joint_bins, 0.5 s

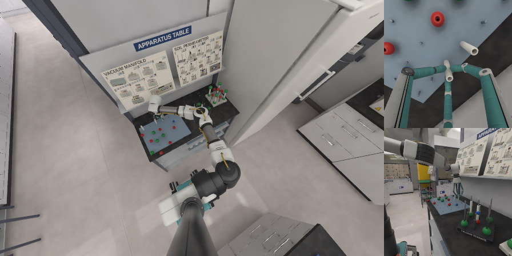R joints 77 16 -90 67 73 -77 38, 721 -55 63, 12 1 -99, 96 26 12, 10, tips 0 -10 199, 9 6 200, -11 7 199. Torso joints 456. Base. Camera 37 -33 1110, 39 -20 -90, -45 -89 0

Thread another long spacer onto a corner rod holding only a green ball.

140 135 129 140 136 118 131 0 128 132 127 123 126 125 133 125 126 128 128 128 128
